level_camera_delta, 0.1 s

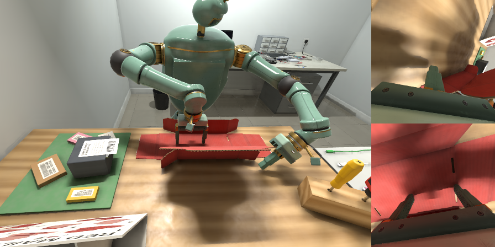R 47 479 533, 1 100 0, -100 1 -7, 100. L 308 469 404, -65 74 -16, -74 -67 -4, 0. Base. Camera 498, 3 59 81, 100 -5 0

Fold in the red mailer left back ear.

R500506500501500500500 L489500491501501500500 B500500500
